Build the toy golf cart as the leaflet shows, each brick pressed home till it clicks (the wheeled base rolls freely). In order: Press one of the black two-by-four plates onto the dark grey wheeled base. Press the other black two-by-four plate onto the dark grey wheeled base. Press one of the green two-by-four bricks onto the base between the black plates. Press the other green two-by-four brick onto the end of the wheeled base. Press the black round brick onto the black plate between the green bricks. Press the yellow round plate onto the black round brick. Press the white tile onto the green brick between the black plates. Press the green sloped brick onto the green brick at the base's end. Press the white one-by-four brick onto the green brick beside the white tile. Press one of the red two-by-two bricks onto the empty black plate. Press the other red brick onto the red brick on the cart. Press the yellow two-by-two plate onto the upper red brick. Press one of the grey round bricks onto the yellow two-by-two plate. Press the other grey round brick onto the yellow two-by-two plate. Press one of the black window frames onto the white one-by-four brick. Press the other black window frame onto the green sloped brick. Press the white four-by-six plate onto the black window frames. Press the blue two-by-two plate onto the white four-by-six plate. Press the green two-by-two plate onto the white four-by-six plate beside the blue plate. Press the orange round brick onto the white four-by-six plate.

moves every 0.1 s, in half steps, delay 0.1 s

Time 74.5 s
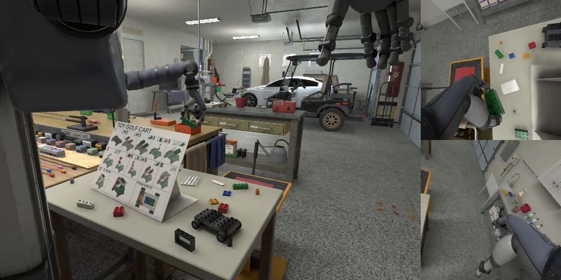C514 R556497347500600500592500540096t515488623i521606624m504606625r487607622l472604602e497438265 L481551510452587494413452497038t515489624i515417625m506455563r490457556l478458551e405512506

hold
Lt503470494
hold
hold
hold
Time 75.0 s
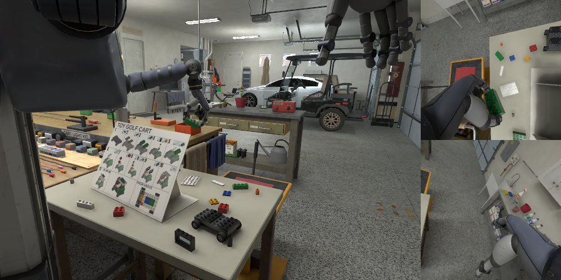C514 R555497347500600500592500540096t515488623i521606624m504606625r487607622l472604602e497438265 L483551508451587494413451496038t515489624i515417625m506455563r490457556l478458551e408513506

Le496482510
Le492456521
Le490444525
Le492444521
Le495450517
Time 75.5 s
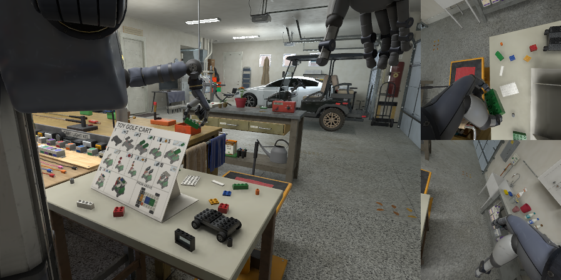C514 R556497347500600500592500540096t515488623i521606624m504606625r487607622l472604602e497439265 L483551508451587494413451496038t516489624i515417625m506455563r490457556l478458551e407506509

Le498454514
Le500458512
Le500460510
Le501464508
Le503468507
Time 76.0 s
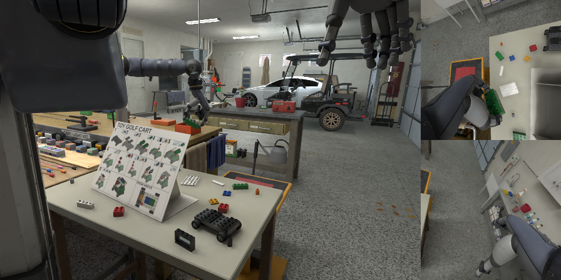C514 R556497347500600500592500540096t515488623i521606624m504606625r487607622l472604602e497438265 L483551507451587494413451496038t516489624i515417625m506455563r490457556l478458551e406494513

Le501468506
Le503474505
Le503472505
Le503472505
Le506476503
